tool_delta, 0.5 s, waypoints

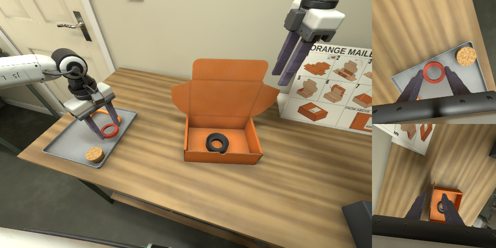R 277 245 402, 0 100 0, -5 0 -100, 44. L -290 447 365, 0 100 1, -53 0 -85, 62. Base. Head 9 49. Camera 1297, 0 75 66, 100 0 0

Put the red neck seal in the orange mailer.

R500500500 L659427441499500476494 B500500500 E500500
